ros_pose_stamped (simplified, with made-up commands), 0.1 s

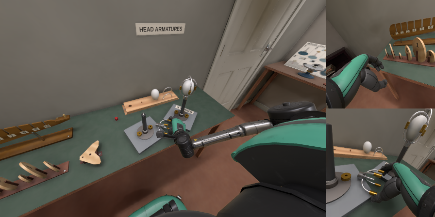R 429 -260 41, 50 6 -87, 70 -62 36, 80, tips 14 -1 125, 24 98 125, 6 90 126, -10 40 59, -21 39 54. L 280 577 102, 40 -3 -92, -67 -69 -27, 35, tips 15 -22 124, 24 -72 125, 6 -72 126, -10 -40 66, -22 -39 60. Base. Head -27 38. Camera 127 -39 547, 62 -36 -69, -45 -89 5
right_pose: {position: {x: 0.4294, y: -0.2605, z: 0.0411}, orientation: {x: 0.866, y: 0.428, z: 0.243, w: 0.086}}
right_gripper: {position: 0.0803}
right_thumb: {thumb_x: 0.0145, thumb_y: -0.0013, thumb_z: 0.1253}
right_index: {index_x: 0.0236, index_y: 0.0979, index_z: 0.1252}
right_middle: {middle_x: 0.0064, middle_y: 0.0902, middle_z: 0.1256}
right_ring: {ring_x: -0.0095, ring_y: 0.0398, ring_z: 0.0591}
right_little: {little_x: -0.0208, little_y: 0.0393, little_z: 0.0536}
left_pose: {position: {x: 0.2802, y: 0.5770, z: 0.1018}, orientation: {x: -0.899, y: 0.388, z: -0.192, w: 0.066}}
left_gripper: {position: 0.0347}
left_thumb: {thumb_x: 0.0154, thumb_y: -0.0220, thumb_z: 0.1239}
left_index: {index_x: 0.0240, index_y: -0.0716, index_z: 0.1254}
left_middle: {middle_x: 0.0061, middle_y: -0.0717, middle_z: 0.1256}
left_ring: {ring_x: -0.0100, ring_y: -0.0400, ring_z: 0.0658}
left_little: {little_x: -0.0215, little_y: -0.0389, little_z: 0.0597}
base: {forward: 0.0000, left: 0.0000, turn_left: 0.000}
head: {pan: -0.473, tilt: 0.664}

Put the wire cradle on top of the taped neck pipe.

right_pose: {position: {x: 0.4295, y: -0.2604, z: 0.0428}, orientation: {x: 0.866, y: 0.428, z: 0.244, w: 0.086}}
right_gripper: {position: 0.0652}
right_thumb: {thumb_x: 0.0157, thumb_y: 0.0092, thumb_z: 0.1268}
right_index: {index_x: 0.0228, index_y: 0.0889, index_z: 0.1265}
right_middle: {middle_x: 0.0065, middle_y: 0.0908, middle_z: 0.1256}
right_ring: {ring_x: -0.0096, ring_y: 0.0408, ring_z: 0.0576}
right_little: {little_x: -0.0208, little_y: 0.0403, little_z: 0.0520}
left_gripper: {position: 0.0345}
left_thumb: {thumb_x: 0.0154, thumb_y: -0.0216, thumb_z: 0.1240}
left_index: {index_x: 0.0240, index_y: -0.0717, index_z: 0.1253}
left_ring: {ring_x: -0.0099, ring_y: -0.0401, ring_z: 0.0658}
left_little: {little_x: -0.0210, little_y: -0.0389, little_z: 0.0592}
base: {forward: 0.0000, left: -0.0001, turn_left: 0.000}
